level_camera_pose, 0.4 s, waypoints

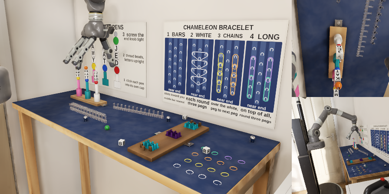R -211 155 1124, -3 100 -5, -67 -6 -74, 152, tips 0 -90 177, 30 125 157, 0 89 178, -30 125 157. Base. Camera 336, 0 26 97, 100 0 0
R447539531497600495433494426152t500500500i500500500m500500500r500500500 B500500500

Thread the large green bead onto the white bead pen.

R447539530497600495433494426136t500509498m500488500r500501500
